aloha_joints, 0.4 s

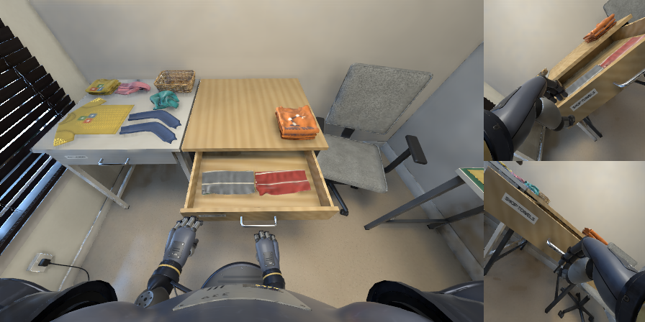R joints -32 20 -45 106 -98 -42 102, 286 -62 708, 59 7 -81, 80 11 59, 2, tips 15 37 125, 21 56 125, 4 51 125, -13 53 122, -28 54 109. L joints -40 43 -38 136 -66 -45 81, 282 151 814, 50 -8 -86, -85 14 -50, 42, tips 15 -18 125, 21 -75 125, 4 -75 126, -13 -76 121, -28 -78 109. Torso joints 703. Base. Head 0 52. Camera 125 0 1408, 61 0 -79, 0 -100 0
[-0.694, 0.749, -0.661, 2.376, -1.154, -0.792, 1.407, 0.44, 0.015, -0.018, 0.125, 0.021, -0.075, 0.125, 0.004, -0.075, 0.126, -0.013, -0.076, 0.121, -0.028, -0.078, 0.109, -0.558, 0.357, -0.786, 1.844, -1.702, -0.726, 1.776, 0.02, 0.015, 0.037, 0.125, 0.021, 0.056, 0.125, 0.004, 0.051, 0.125, -0.013, 0.053, 0.122, -0.028, 0.054, 0.109, 0.703, 0.000, 0.000, 0.000, 0.001, 0.909]

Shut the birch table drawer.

[-0.694, 0.749, -0.661, 2.376, -1.154, -0.792, 1.407, 0.45, 0.015, -0.018, 0.125, 0.021, -0.075, 0.125, 0.004, -0.075, 0.126, -0.013, -0.076, 0.121, -0.028, -0.078, 0.109, -0.537, 0.338, -0.785, 1.812, -1.702, -0.729, 1.786, 0.00, 0.015, 0.045, 0.123, 0.021, 0.050, 0.124, 0.004, 0.049, 0.125, -0.012, 0.051, 0.122, -0.028, 0.054, 0.109, 0.703, 0.000, 0.000, 0.000, -0.001, 0.908]
